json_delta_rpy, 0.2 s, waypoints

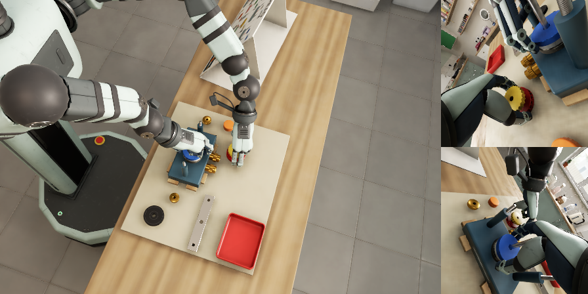R 470 5 70, -1 1 -100, 94 34 -1, 59, tips 13 3 105, 20 75 105, 5 75 106, -8 34 55. L 583 61 24, 0 -1 -100, -32 95 -1, 51, tips 13 -8 104, 20 -72 105, 5 -72 105, -9 -36 47. Base. Camera 624 -368 936, -9 42 -90, 95 31 5

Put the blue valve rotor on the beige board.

{"right": {"position": {"x": -0.1, "y": 0.1, "z": 0.1}, "grip": 0.63, "thumb": {"thumb_x": 0.0, "thumb_y": 4.0, "thumb_z": 0.0}, "index": {"index_x": 0.0, "index_y": -5.0, "index_z": 0.0}, "middle": {"middle_x": 0.0, "middle_y": -5.0, "middle_z": 0.0}, "ring": {"ring_x": 0.0, "ring_y": 0.0, "ring_z": 0.1}}, "left": {"position": {"x": 0.2, "y": 0.6, "z": 0.1}, "rotation": {"roll": 0.0, "pitch": 0.1, "yaw": -0.5}, "grip": 0.64, "thumb": {"thumb_x": 0.1, "thumb_y": 0.2, "thumb_z": 0.1}, "index": {"index_x": -0.2, "index_y": -0.8, "index_z": 0.0}, "middle": {"middle_x": 0.0, "middle_y": -0.8, "middle_z": 0.0}, "ring": {"ring_x": 0.0, "ring_y": 0.4, "ring_z": 0.8}}}
